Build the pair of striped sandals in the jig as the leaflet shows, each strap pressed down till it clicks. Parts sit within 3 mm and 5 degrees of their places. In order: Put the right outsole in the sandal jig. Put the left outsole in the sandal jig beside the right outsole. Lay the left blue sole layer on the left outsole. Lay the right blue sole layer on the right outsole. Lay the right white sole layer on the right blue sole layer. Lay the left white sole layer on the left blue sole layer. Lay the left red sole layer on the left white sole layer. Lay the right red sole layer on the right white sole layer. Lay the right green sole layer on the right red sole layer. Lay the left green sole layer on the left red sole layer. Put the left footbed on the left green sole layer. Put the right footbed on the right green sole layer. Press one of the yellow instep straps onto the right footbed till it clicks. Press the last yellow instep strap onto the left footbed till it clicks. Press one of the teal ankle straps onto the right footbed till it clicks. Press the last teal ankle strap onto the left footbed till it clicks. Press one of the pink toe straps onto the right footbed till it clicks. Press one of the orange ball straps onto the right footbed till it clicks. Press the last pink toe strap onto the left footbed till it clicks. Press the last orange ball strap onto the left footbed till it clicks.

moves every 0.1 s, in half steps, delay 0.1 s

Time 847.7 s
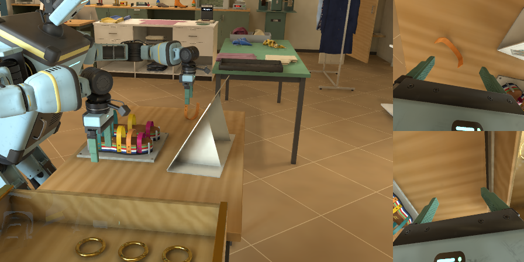C521 R434622517500600500486500401101e373571469 L495634701500600500487500401107e426583737

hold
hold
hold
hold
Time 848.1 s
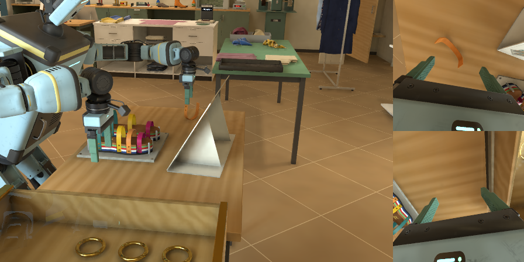C521 R434622517500600500486500401101e373571469 L495634701500600500487500401107e426583737

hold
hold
L493500511498502498500
L481500528495506494503
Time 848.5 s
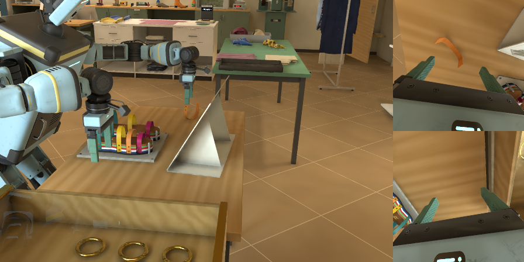C521 R434622517500600500486500401101e373571469 L495634701500600500487500401107e426583737

L453500567491512489500
L428498600486518481500
L420496611481524474500
L425496605481528470500
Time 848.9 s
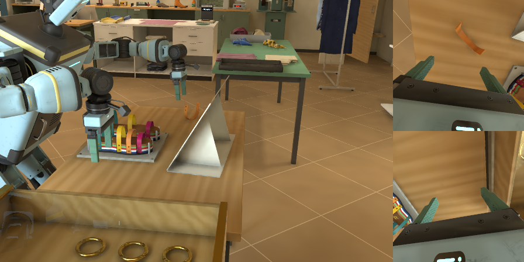C521 R434622517500600500486500401101e373571469 L483634718510599490475493403110e410581749

L450496576480530466500
L476496543480530464500
L499496512482528464500
L519494486486528461500
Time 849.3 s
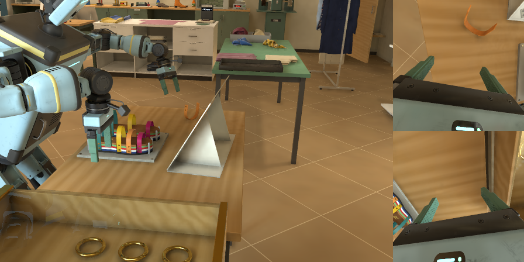C521 R434622517500600500486500401101e373571469 L474633731531591471452488413110e383573758

L545496451488526461500
L566496426488522463500
L568500420491518469500
L557506433494512479500
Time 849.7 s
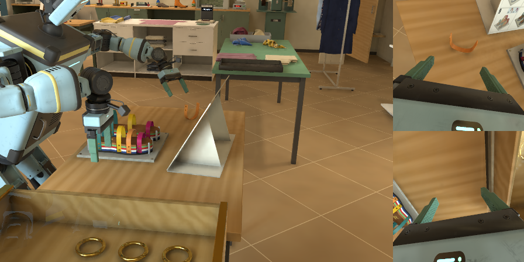C521 R434622517500600500486500401101e373571469 L485632720548576455435496424110e383573758

L534514460497506488500
L512518485
L502514496500500498500
L500508498
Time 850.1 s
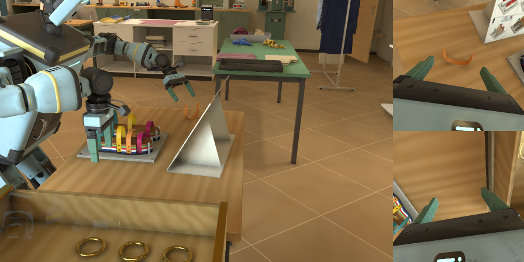C521 R434622517500600500486500401101e373571469 L491635712552571452432500427110e390577757

hold
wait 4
L502502500
L504506498
L509514491
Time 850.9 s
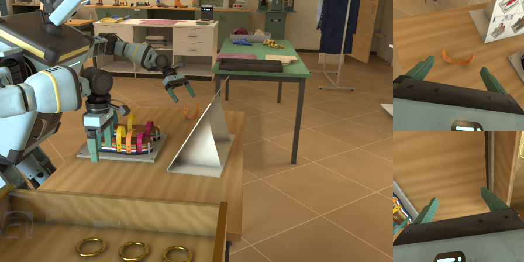C521 R434622517500600500486500401101e373571469 L491636712552571452432500427110e390577757

L514520484500502500500
L516526480
L518530480
L518528482
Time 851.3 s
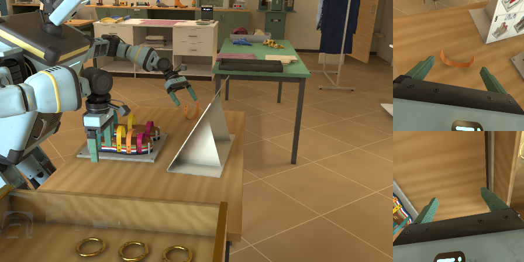C521 R434622517500600500486500401101e373571469 L494640709551571451431500428110e394580756

L514522484
L509514491
L506508495
hold
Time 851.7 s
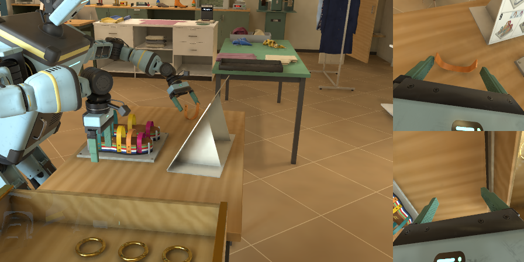C521 R434622517500600500486500401101e373571469 L497645706551571451431500428110e398583754

hold
L500500500500502500463
hold
L500500500500500500500
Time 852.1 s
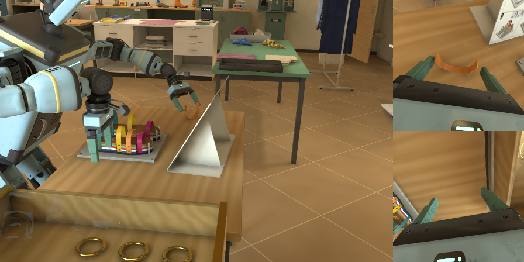C521 R434622517500600500486500401101e373571469 L497645706551571451431500428110e398583754

hold
hold
hold
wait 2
L500488500
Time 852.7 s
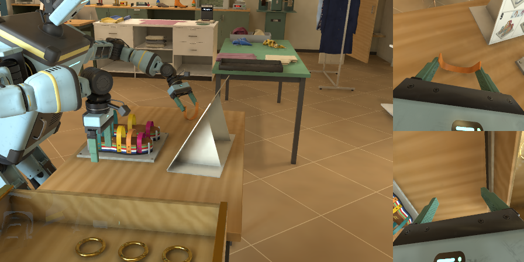C521 R434622517500600500486500401101e373571469 L497645706551571451431500428085e398583754

L500476500
L500458500
L500450500
L498464500506502497500
